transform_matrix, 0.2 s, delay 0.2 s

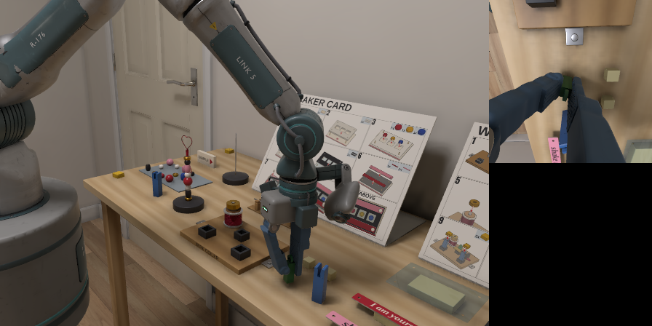R 517 -324 832, 0 0 -100, 100 0 0, 12. Base. Camera 177 -872 1245, 38 87 -32, 92 -40 2
matrix: 0.001 1.000 -0.001 0.517 1.000 -0.001 -0.005 -0.324 -0.005 -0.001 -1.000 0.832; gripper: 0.012
base: 0.000 0.000 0.000

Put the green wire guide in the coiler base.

matrix: 0.002 1.000 0.001 0.517 1.000 -0.002 -0.006 -0.324 -0.006 0.001 -1.000 0.864; gripper: 0.000
base: 0.000 0.000 -0.001
